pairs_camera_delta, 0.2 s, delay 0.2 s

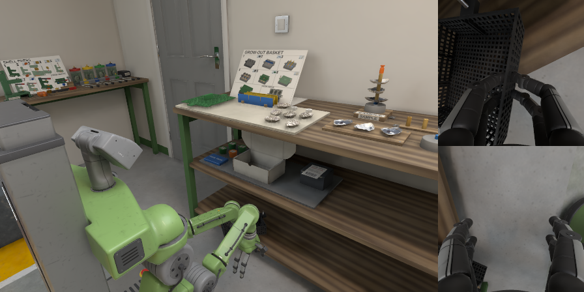R 131 501 1142, 5 91 40, -69 32 -65, 126, tips 18 -74 147, 18 74 147, -18 74 147, -18 -74 147. L 145 469 1428, 34 64 69, 32 61 -72, 0, tips 19 6 145, 18 -8 146, -18 -8 146, -18 6 146. Base. Camera 1180, -6 -92 -40

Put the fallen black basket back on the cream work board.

R: position x=+0 y=+0 z=+0 rotation rx=-0.1 ry=+0.0 rz=+0.0 | L: position x=-1 y=-1 z=-1 rotation rx=+0.6 ry=-0.1 rz=+0.1 thumb thumb_x=+0 thumb_y=-25 thumb_z=-16 index index_x=+0 index_y=+40 index_z=-29 middle middle_x=+0 middle_y=+38 middle_z=-28 ring ring_x=+0 ring_y=-37 ring_z=-28 | base forward=+0 left=+0 turn_left=+0.0
